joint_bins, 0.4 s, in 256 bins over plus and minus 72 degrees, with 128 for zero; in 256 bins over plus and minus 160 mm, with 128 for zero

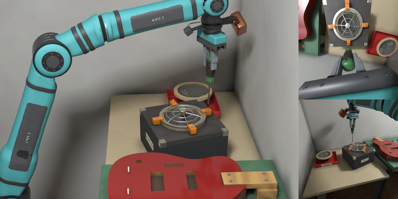R joints 24 16 65 0 99 -15, 742 -298 1102, 0 0 -100, 14 99 0, 31. Base. Camera -357 -1456 1814, 52 72 -47, 81 -59 -2

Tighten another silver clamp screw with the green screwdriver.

128 128 128 129 128 44 52 128 128 128
